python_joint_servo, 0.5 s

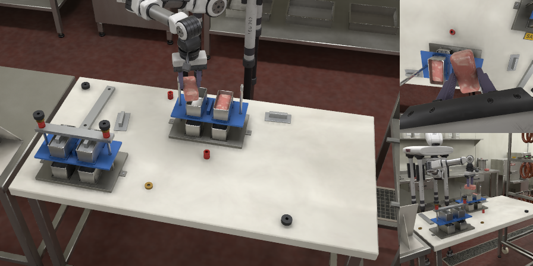R joints 46 109 -80 93 -71 99 30, 752 33 1053, 0 0 -100, 36 -93 0, 48. Torso joints 607. Base. Camera 2085 381 2140, -70 -17 -69, -22 98 -1
arm.servo_j([0.800, 1.900, -1.388, 1.625, -1.231, 1.727, 0.516])
arm.gripper.move(0.048)
torso.move(0.607)
base.move(0.000, 0.000, 0.000)

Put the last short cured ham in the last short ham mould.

arm.servo_j([0.908, 1.921, -1.395, 1.884, -1.181, 1.624, 0.995])
arm.gripper.move(0.044)
